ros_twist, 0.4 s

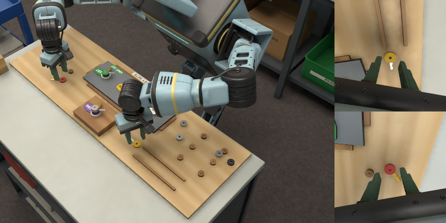R 534 -244 51, 0 1 -100, 94 33 0, 42. L 542 186 50, 0 0 -100, 93 -37 0, 38. Base. Camera 1026 804 1097, -46 -45 -76, -70 72 0

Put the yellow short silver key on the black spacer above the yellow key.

right_twist: {linear: {x: 0.000, y: 0.000, z: 0.000}, angular: {x: 0.00, y: 0.00, z: 0.00}}
right_gripper: {position: 0.042}
left_twist: {linear: {x: 0.002, y: -0.001, z: -0.057}, angular: {x: 0.00, y: 0.00, z: -0.07}}
left_gripper: {position: 0.038}
cmd_vel: {linear: {x: 0.000, y: 0.000}, angular: {z: 0.000}}
